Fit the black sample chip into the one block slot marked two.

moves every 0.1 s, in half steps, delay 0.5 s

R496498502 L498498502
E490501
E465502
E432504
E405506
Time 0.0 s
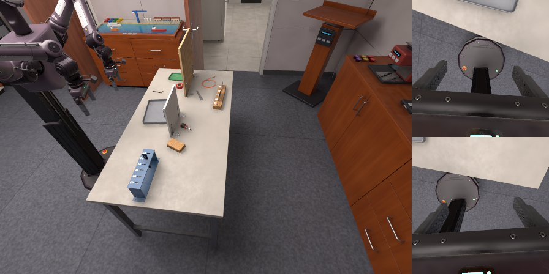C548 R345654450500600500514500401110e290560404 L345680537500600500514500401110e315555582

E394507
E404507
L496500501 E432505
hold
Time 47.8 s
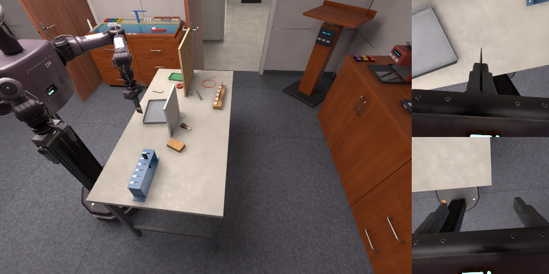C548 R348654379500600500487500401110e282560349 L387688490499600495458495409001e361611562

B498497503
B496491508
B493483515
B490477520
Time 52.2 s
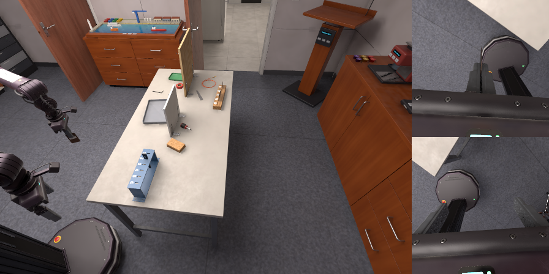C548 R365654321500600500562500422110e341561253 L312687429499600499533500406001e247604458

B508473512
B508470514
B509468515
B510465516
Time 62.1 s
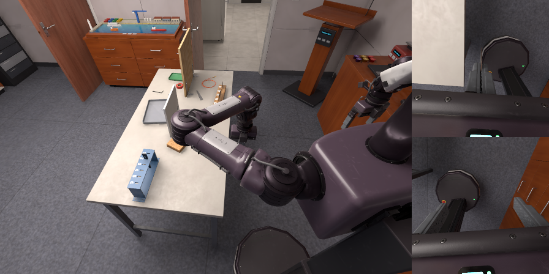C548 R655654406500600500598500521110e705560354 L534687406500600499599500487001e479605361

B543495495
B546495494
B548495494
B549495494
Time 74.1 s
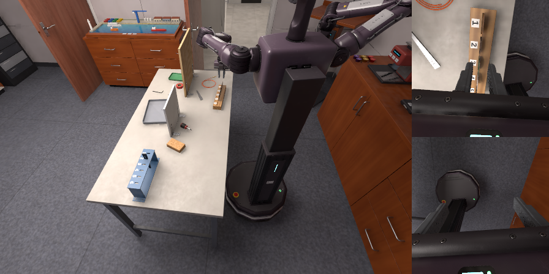C548 R660654546500600500600500508110e703561487 L521708597499600500598501479024e494608535

hold
hold
hold
hold
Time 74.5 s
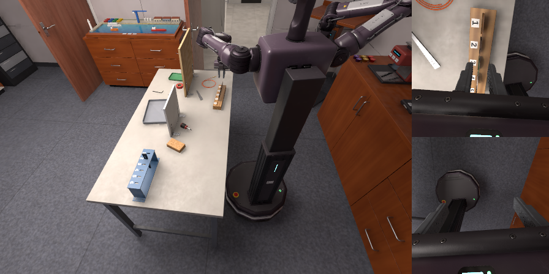C548 R660654546500600500600500508110e703561487 L521708597499600500598501479024e494608535

done
